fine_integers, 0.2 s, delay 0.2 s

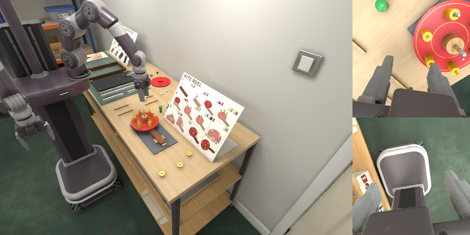R 334 -104 100, 0 0 -100, 0 -100 0, 94. L 351 440 149, 4 2 -100, 64 -77 1, 51. Base. Camera 1203 45 755, -62 46 -64, 59 81 0
33415,-10362,9971,31403,2,-41,9400,35061,43990,14917,-29505,-10582,-760,5149,0,0,0

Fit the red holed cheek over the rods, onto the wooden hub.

33403,-10380,9974,31394,3,-27,9400,26389,52274,13132,-27591,-14174,-1168,5149,-5,-2,1
